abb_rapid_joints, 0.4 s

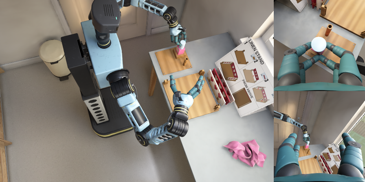R joints 16 52 53 116 -54 89 -131, 347 -335 537, 54 84 -7, 78 -47 41, 112, tips 19 -66 131, 19 66 131, -19 66 131, -19 -66 131. L joints 63 42 -71 93 -100 57 -107, 562 80 137, 28 -51 -81, -88 -48 -1, 28, tips 19 21 130, 19 -23 131, -19 -5 125, -19 5 125. Torso joints 741. Base. Camera -4 -662 1475, 12 34 -93, 95 -31 1
T_ROB_R: MoveAbsJ [16.2,52.0,52.8,116.5,-54.4,89.1,-131.4], vmax, fine, tool0;
T_ROB_R: g_MoveTo 111.7;
T_ROB_R: Set_thumb [18.6,-65.8,131.2];
T_ROB_R: Set_index [18.6,65.7,131.2];
T_ROB_R: Set_middle [-18.6,65.7,131.2];
T_ROB_R: Set_ring [-18.6,-65.7,131.2];
T_ROB_L: MoveAbsJ [63.3,41.7,-70.7,92.8,-100.3,57.3,-106.7], vmax, fine, tool0;
T_ROB_L: g_MoveTo 28.0;
T_ROB_L: Set_thumb [18.7,20.7,129.7];
T_ROB_L: Set_index [18.6,-23.5,131.1];
T_ROB_L: Set_middle [-18.6,-5.0,125.1];
T_ROB_L: Set_ring [-18.6,4.9,125.2];
Set_torso [740.8];
Set_base [0.0,0.0,0.0];

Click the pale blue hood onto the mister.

T_ROB_R: MoveAbsJ [16.1,52.0,52.8,116.5,-54.4,89.2,-131.5], vmax, fine, tool0;
T_ROB_L: MoveAbsJ [63.1,41.5,-70.8,92.5,-100.4,57.0,-106.9], vmax, fine, tool0;
T_ROB_L: g_MoveTo 13.5;
T_ROB_L: Set_thumb [18.6,-8.8,116.0];
T_ROB_L: Set_index [18.6,21.6,103.1];
T_ROB_L: Set_middle [-18.6,18.8,108.7];
T_ROB_L: Set_ring [-18.6,-19.0,108.8];
